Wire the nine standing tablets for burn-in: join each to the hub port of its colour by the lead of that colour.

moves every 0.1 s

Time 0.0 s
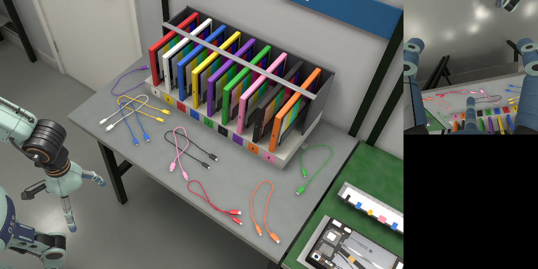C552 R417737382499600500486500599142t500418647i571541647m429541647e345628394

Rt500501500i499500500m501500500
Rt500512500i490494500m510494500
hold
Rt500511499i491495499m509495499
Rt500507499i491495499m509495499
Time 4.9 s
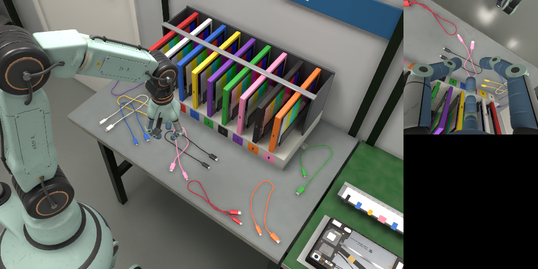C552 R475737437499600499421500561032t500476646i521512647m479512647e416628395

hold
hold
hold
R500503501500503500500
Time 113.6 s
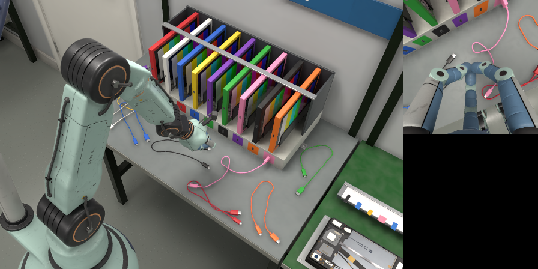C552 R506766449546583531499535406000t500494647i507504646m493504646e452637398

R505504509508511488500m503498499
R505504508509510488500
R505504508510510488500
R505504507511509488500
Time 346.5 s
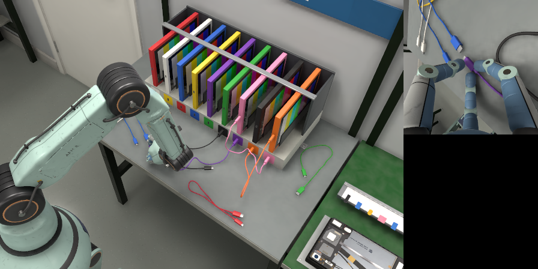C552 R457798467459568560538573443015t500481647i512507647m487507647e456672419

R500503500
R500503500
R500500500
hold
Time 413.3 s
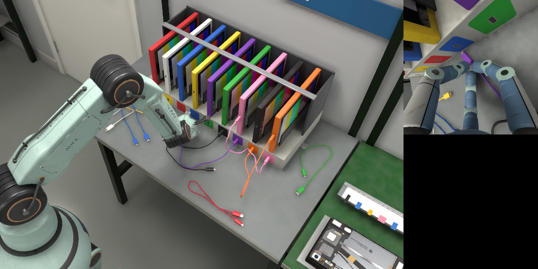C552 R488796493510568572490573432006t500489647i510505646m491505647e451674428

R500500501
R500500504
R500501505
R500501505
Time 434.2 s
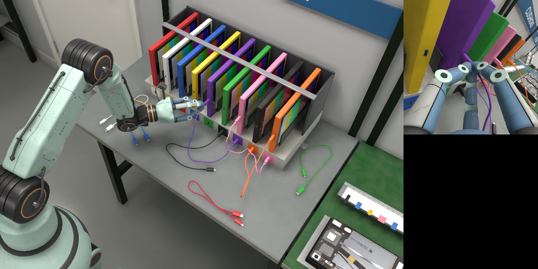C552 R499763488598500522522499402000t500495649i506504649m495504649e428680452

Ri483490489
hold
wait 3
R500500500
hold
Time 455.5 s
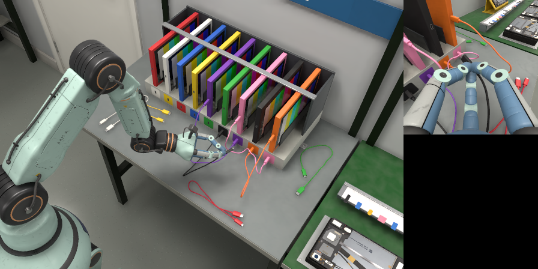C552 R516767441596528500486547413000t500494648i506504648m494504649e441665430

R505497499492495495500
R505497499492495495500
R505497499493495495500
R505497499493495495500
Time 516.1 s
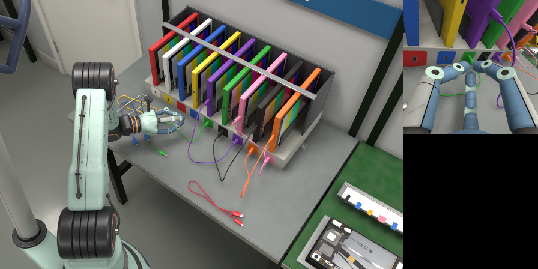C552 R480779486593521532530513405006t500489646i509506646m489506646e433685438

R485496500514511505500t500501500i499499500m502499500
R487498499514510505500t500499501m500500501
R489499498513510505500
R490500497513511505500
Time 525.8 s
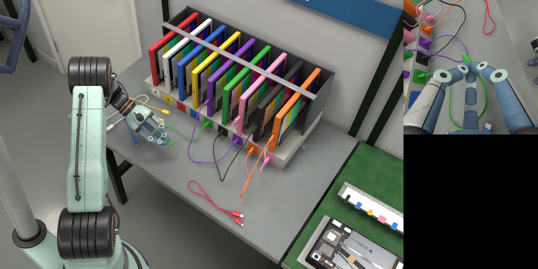C552 R469778462574553459435570471000t500494649i506504649m494504649e433677435

R507491497486491500500
R508492497487491499500
R508493497487491499500
R508493497487490499500
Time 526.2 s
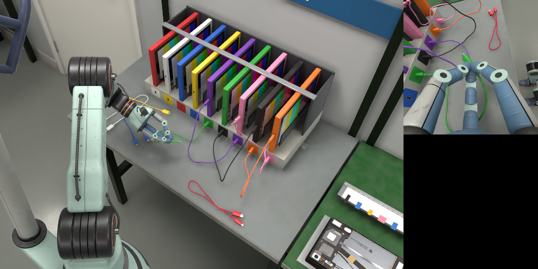C552 R473774461580544460441562448000t500494649i506504649m494504649e433677435

R508493497488490499500
R508494496488491498500
R508494496487491498500t500511494i488493492m513492492
R508495497487490498500t500509495i490494494m510494494
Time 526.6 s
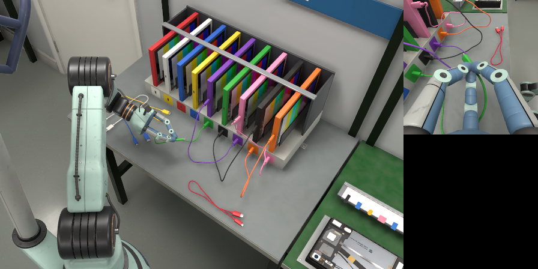C552 R477771460587535464451551430000t500494649i506504649m494504649e433677435

R507495497487489497500
R507495496487488497500
R506496497489490498500t500511495i488493493m512493493
R505497498492492498500t500512494i487492492m513492492
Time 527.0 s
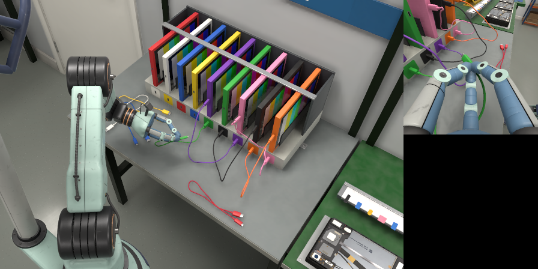C552 R480769458593526473465539415000t500494649i506504649m494504649e433677434

R504497498493493497500i486492492m514491492
R503497498493493497500t500513493i485491491m515491491
R503498498493493498500t500514493i484490490m516490490
R504498497493493498500
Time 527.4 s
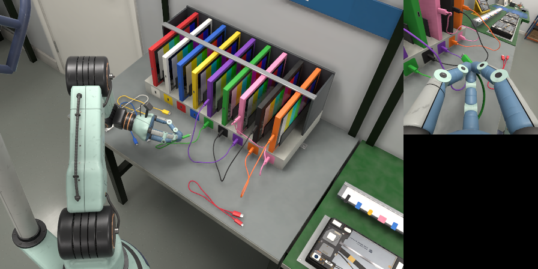C552 R481768458596520481475531408000t500494649i506504649m494504649e432677434

R505498498493493497500
R504498498493493497500
R504498498493493497500
R504498498494493496500
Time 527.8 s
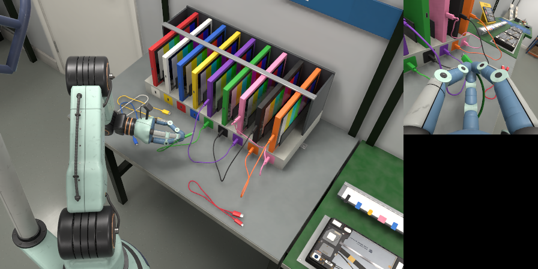C552 R483767457598514490487521403000t500494649i506504649m494504649e432677434

R505498498494492496500
R505498498494492496500
R505498498494493496500
R505498498494493496500
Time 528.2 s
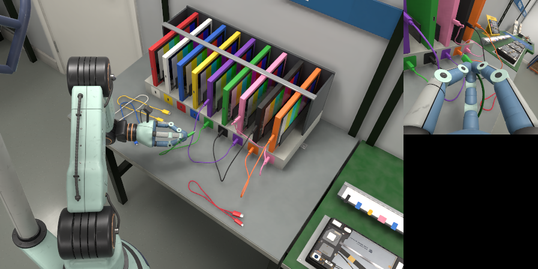C552 R486766457600508500499513401000t500494649i506504649m494504649e433677435

R505498499494493496500
R506498498494493496500
R509498498493491495500
R512498498492489493500
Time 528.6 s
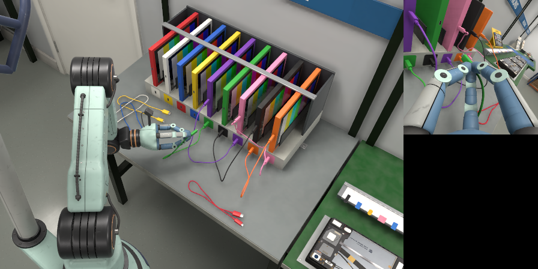C552 R489765456599501512512502401000t500494649i506504649m494504649e435678435

R513498499493489493500
R513498500493490494500
R515498500495492495500
R516498502496494496500
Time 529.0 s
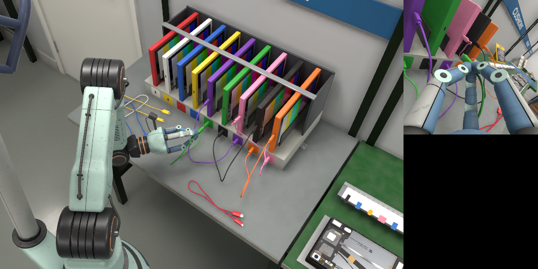C552 R495763457596495526525492404000t500494649i506504649m494504649e440680436

R519500505498496497500
R521501507499498498500
R524501513
R525501518
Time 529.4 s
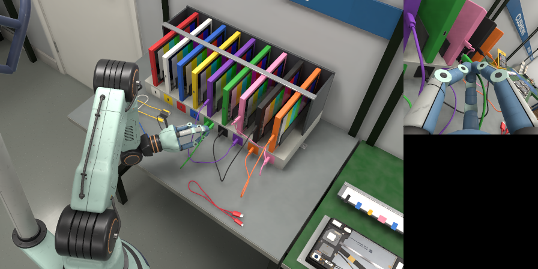C552 R504764462596493528528490404000t500494649i506504649m494504649e449682436

R519501515
R511501510
R504500505
hold
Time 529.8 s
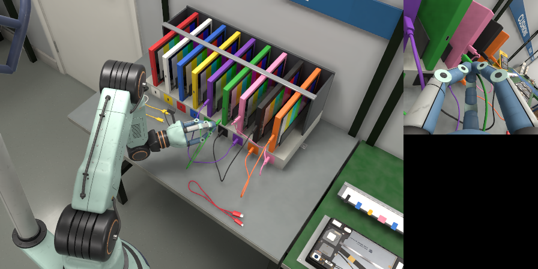C552 R509764465596493528528490404000t500494649i506504649m494504649e453683436

hold
hold
R500498507503501504500
R501497513507502509500
R502497515509502510500
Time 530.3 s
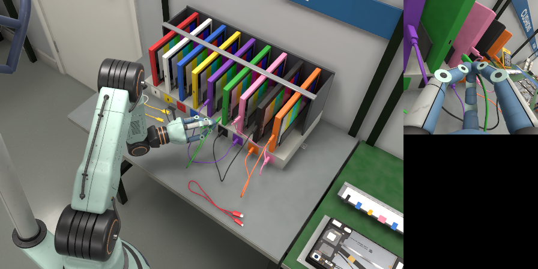C552 R509764468596498527527496404000t500494649i506504649m494504649e452680435

R502497515508502510500
R502497515508502511500t500513493i486492491m514491491
R502497514508502510500t500511494i488493492m513492492
R501498509505501506500t500509495i490494494m510494494
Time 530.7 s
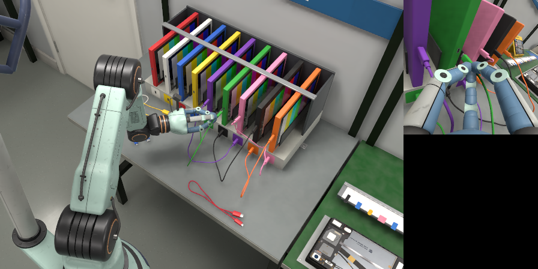C552 R510763474597509524523512403000t500494649i506504649m494504649e451675432

hold
Rt500509496
Rt500510495m511493493
Rt500511495i488493493m512492493
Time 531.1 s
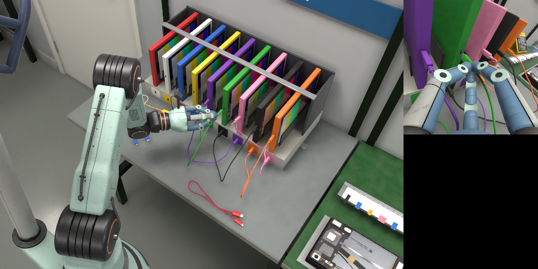C552 R510763475597511524522514404000t500494649i506504649m494504649e451674432

Rt500512494i487492492m513492492
Rt500513493i486491491m514491491
R500500500499500499500i485491491m515491491
R501501499496499495500
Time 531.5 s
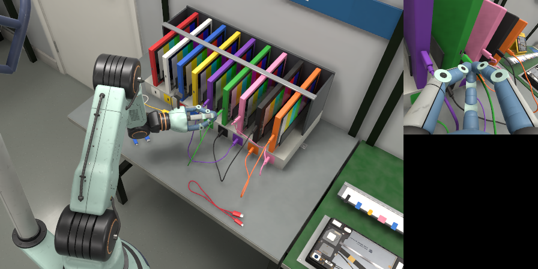C552 R510763475597510524523513403000t500495649i506504649m494504649e451674432

R501503499492498490500t500513493m515490490
R502503499490497488500
R502503499491497488500i485490490
R501502499495498492500m516490490
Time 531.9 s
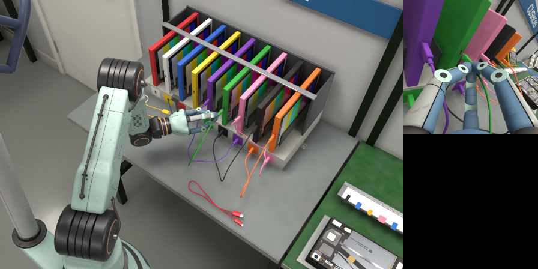C552 R511763475596498527527497404000t500495649i506504649m494504649e452681435

R500501500498499497500t500514493i484490490
hold
hold
hold
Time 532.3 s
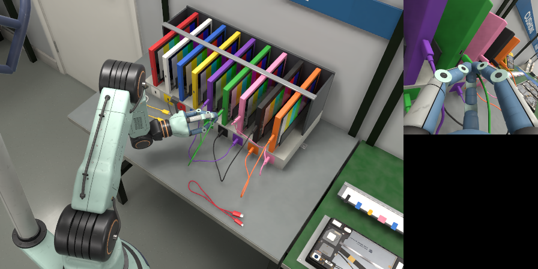C552 R511763475596496528528495404000t500495649i506504649m494504649e453682435

R500499501
R500498501
R501499502
R502500502
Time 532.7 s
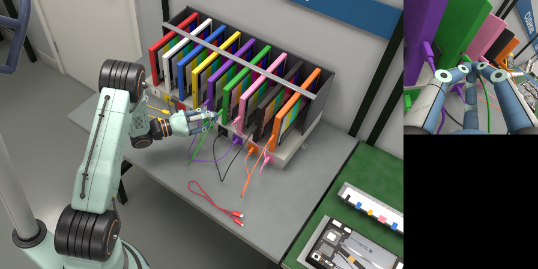C552 R511763475596496528528495404000t500495649i506504649m494504649e453682435

R502500502
R501500502
R501500502
R502500502
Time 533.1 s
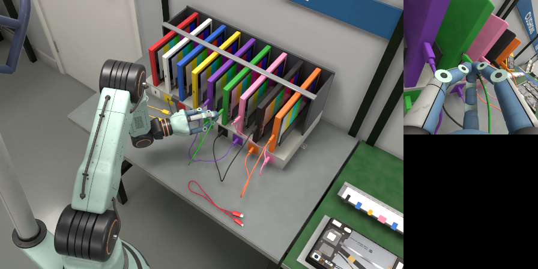C552 R511763476596496528528495404000t500495649i506504649m494504649e453682435

R503501501
R503501501
R503500502501500502500
R502498503504500505500
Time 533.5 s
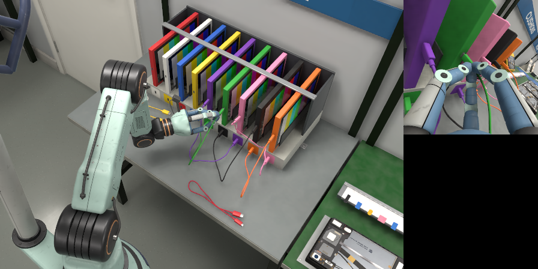C552 R512763476596497529528495404000t500495649i506504649m494505649e453682435

R502497503508499509500t500512494i486491491m514490491
R502497504509499511500t500510495i489492493m512492493
R503497505508499511500
R504498506505500508500
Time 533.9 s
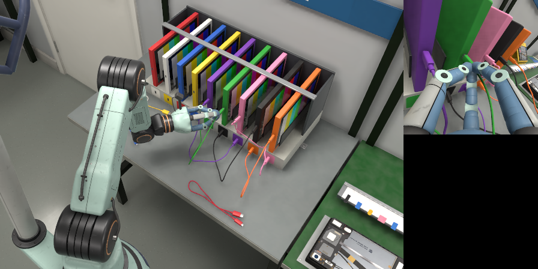C552 R512763477595507530529510405000t500495649i506505649m494505649e453675432

R505500505
R504500505501500501500
R504500505
R505500506i488491493
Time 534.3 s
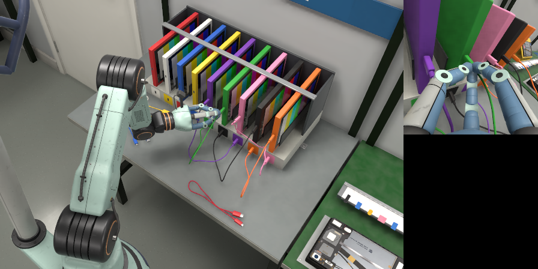C552 R512762478595509530528513405000t500496648i506506649m494506649e454674431

hold
hold
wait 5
R504501502
R502501500
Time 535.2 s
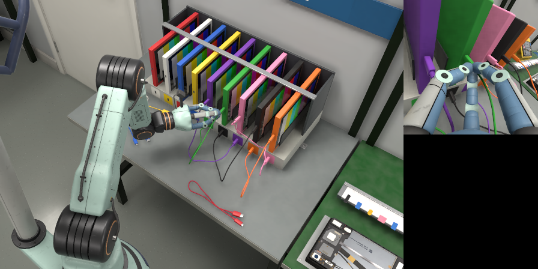C552 R512762478595509530528513405000t500496648i506506649m494506649e453675432

R501500499
R500500498
R499500497
R498500497t500511494i487491492m513490492
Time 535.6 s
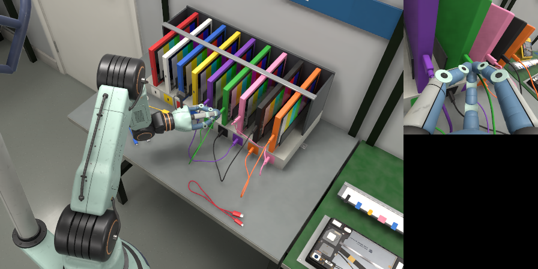C552 R512762477595510530529513405000t500495649i506505649m494505649e453674431

Ri486491491m514490491
Rt500513493i485491490m515490490
Rt500514492i484490489m516490489
hold
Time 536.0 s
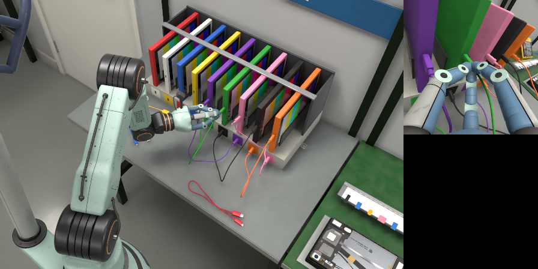C552 R512762477595510530529513405000t500495649i506504649m495504649e453674431

Ri484490490
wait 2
R498500498t500514493i484491490
R497500497t500509494i489493492m511493492
R495499496t500499497i499499496m501499496
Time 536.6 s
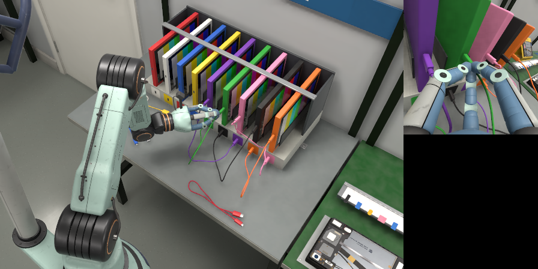C552 R512762477595510530529513405000t500494648i506503649m494504649e453674431

R491497495t500492498i506503498m493503498
R484494493t500492499i507504499m492504499
R479490493t500493500
R474485493
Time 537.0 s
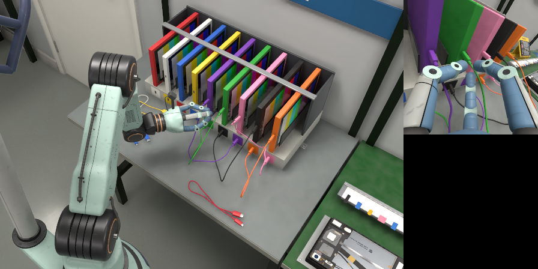C552 R504759474595510531529513405013t500485647i512507647m487507647e449671430

R473483495m499501500
R482488497
hold
R500500500
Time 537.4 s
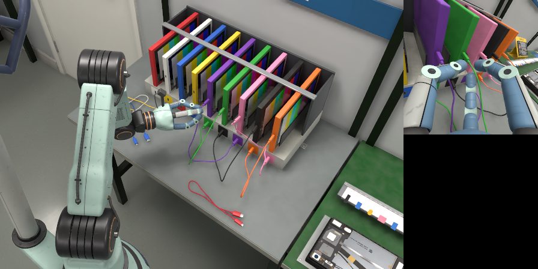C552 R498755473595510530529513405014t500485647i513507647m487508647e444666428

hold
hold
B500503500
B500508500
B500514500
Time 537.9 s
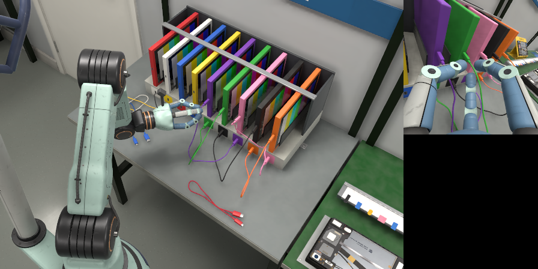C552 R497755474595510530529513405014t500485647i513507647m487508647e443666429

B500519500
B501524500
B501528500
B501531500
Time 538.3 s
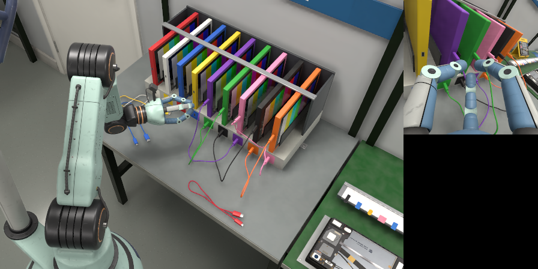C552 R489755480595510530529513405014t500485647i513507647m487508647e435666435

B500533500
B500535500
B501536500
B501535500
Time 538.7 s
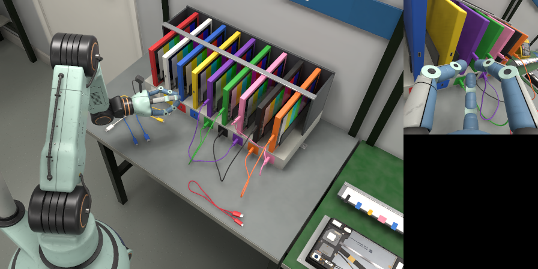C552 R477755489595509530529513405014t500485647i513507647m487508647e423666444

B501535499
B500533499
R500500500 B500530500
B500527500
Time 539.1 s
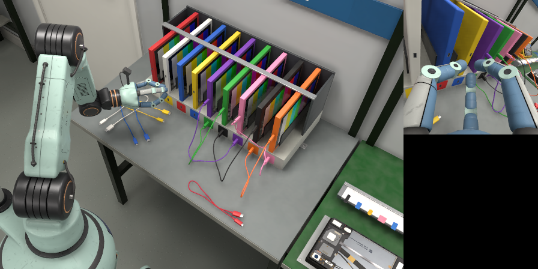C552 R466755498595509530529513405014t500485647i513507647m487508647e412666453

B501522500
B501517500
B500512500
B500506500
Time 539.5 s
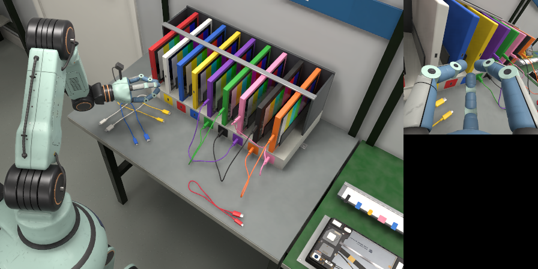C552 R460755504595509530529513405014t500485647i513507647m487508647e406666458

hold
hold
hold
hold
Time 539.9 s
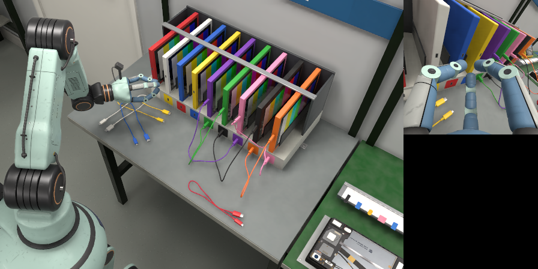C552 R460755504595510530529513405014t500485647i513507647m487508647e406666459

hold
R500501499502502500500t500501500
R499503498505505501500
R498506497509508502500
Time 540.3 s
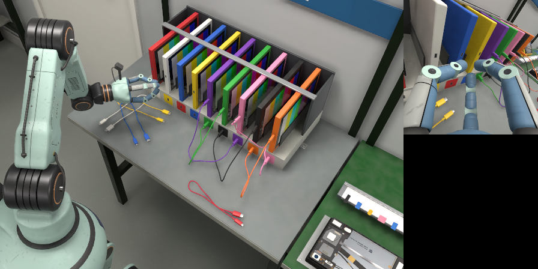C552 R460756503596509527525516405014t500485647i513507647m487508647e405667459

R497507497512511502500
R497508496513512502500
R497508496513512502500
R497508495513513502500
